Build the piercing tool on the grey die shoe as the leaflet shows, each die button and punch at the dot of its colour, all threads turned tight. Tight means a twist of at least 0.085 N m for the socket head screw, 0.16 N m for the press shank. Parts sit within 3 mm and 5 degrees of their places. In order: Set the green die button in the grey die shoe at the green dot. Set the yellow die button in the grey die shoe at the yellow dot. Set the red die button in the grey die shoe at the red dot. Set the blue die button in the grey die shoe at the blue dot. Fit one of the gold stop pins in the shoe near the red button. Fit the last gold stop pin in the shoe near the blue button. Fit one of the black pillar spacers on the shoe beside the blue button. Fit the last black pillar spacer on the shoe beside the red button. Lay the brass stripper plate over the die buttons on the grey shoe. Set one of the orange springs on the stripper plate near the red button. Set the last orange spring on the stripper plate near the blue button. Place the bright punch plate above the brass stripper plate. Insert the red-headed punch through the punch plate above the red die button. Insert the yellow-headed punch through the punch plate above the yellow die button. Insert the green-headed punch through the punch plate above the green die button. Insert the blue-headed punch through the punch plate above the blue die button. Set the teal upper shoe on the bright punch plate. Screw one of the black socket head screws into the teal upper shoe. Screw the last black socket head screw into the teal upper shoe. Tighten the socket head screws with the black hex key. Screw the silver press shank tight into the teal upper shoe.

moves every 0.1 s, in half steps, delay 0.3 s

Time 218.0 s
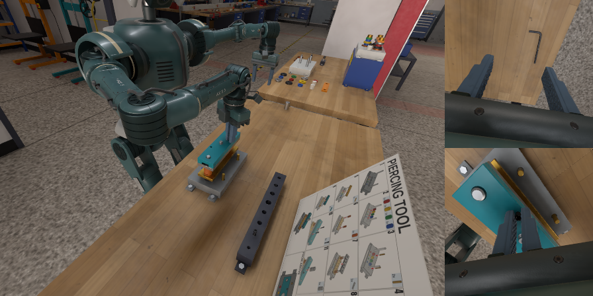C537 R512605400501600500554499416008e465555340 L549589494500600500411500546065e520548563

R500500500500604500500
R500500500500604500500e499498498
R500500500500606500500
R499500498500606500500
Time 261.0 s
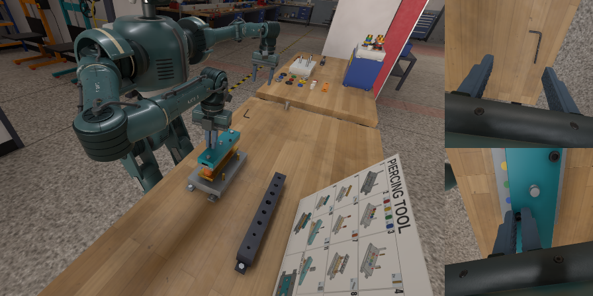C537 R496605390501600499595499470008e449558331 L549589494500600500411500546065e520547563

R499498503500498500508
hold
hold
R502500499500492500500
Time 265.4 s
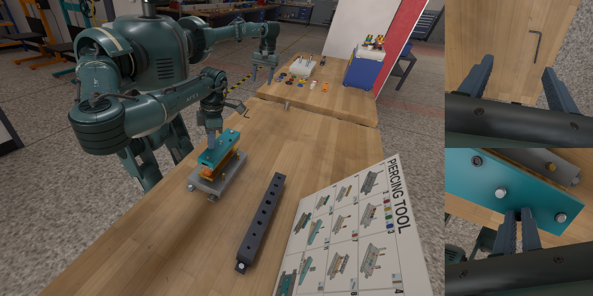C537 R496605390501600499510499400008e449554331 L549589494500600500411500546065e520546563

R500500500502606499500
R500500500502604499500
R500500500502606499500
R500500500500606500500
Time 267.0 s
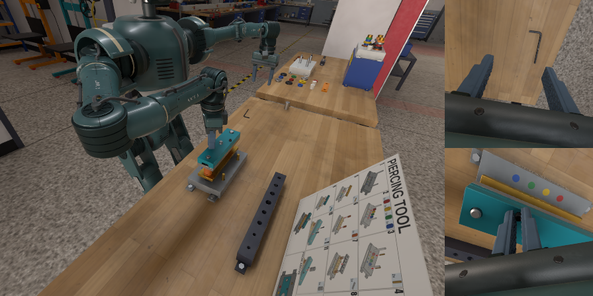C537 R496605390502600498492502600008e449556331 L549589494500600500411500546065e520547563

R498498501503606501500
R498498501502606499500
R498498501500604500500
R498498501500604500500e499498498
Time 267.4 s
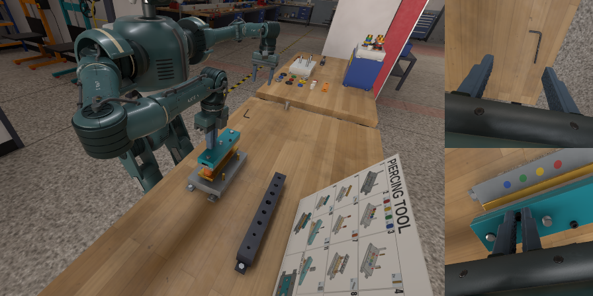C537 R496605390501600499565500576008e449556331 L549589494500600500411500546065e520547563

R498498501502602499500
R498498501502584499500
R498498501500562500500
R499498503500532500500
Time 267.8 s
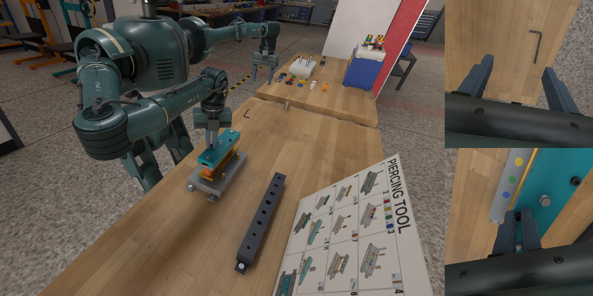C537 R496605390501600498600499509008e449557331 L549589494500600500411500546065e520547563

hold
hold
R498498501500500500510
R498498501500500500507
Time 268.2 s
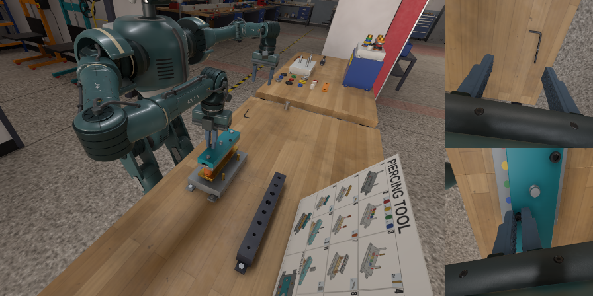C537 R496605390501600499596499471008e449557331 L549589494500600500411500546065e520547563

hold
hold
R500500500500492500500
R500500500500452500500
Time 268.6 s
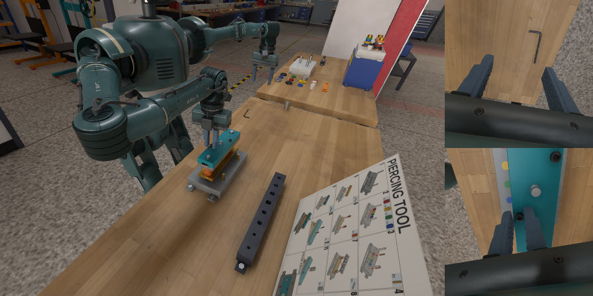C537 R496605390501600499596499471015e449557331 L549589494500600500411500546065e520547563

R500500500501410502500
R500500500501390502500e499490498
R500500500500388500500
R500500500500388500500
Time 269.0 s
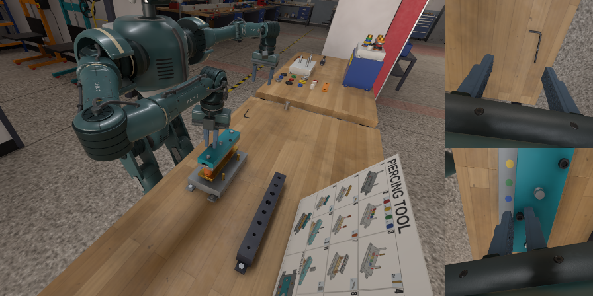C537 R496605390501600499600499495015e449557331 L549589494500600500411500546065e520547563

R500500500500388500500
R502500499500388500500
R502500499498386501500
R500500500498386501500e503494501
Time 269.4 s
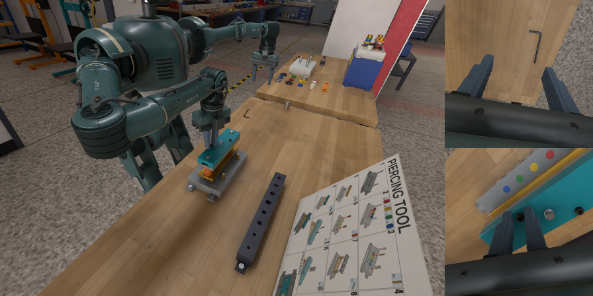C537 R496605390501600499571500570015e449556331 L549589494500600500411500546065e520547563

R500500500500386500500
R500500500500388500500
R500500500500386500500
R500500500498386501500e503492501
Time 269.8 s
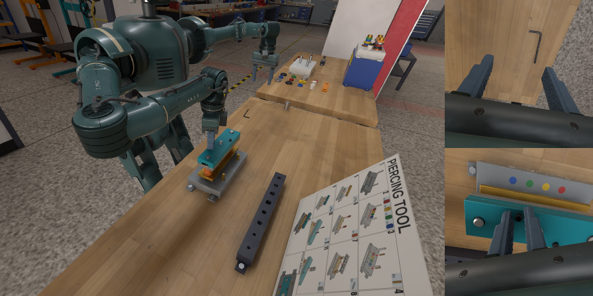C537 R496605390501600498495502600015e449556331 L549589494500600500411500546065e520546563

R500500500498388501500
R500500500500388500500
R500500500500386500500
R500500500500386500500
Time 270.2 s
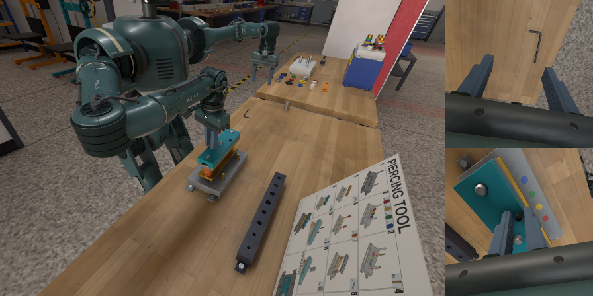C537 R496605390501600498422502562015e449555331 L549589494500600500411500546065e520547563

R500500500498388501500e499492498
R500500500498386501500
R500500500500386500500
R500500500501388502500
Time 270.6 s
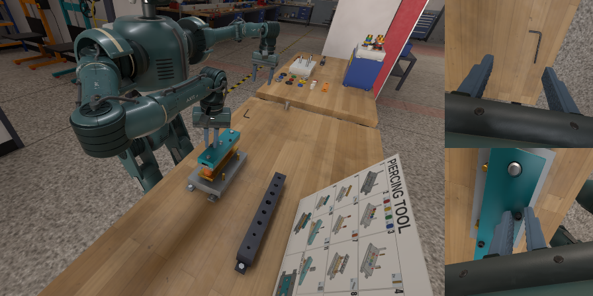C537 R496605390502600499401501483015e449555331 L549589494500600500411500546065e520547563

R500500500500388500500
R501500502500386500500
R500500500500386500500e500494500
R500500500498388501500
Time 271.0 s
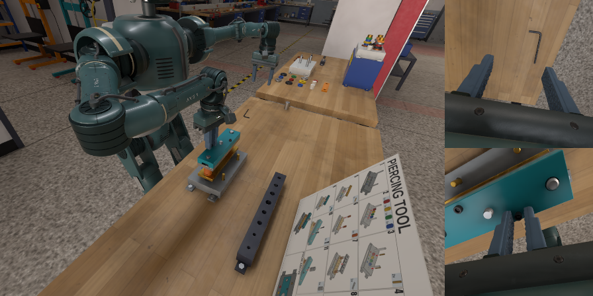C537 R496605390501600499447500415015e449554331 L549589494500600500411500546065e520546563

R500500500500392500500
R500500500500410500500
R500500500500436500484
R500500500500464500500
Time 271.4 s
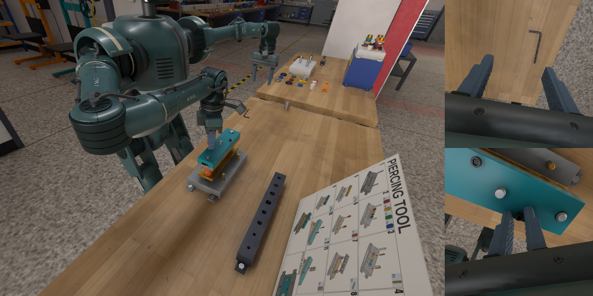C537 R496605390501600499528499404015e449554331 L549589494500600500411500546065e520546563

hold
hold
hold
hold
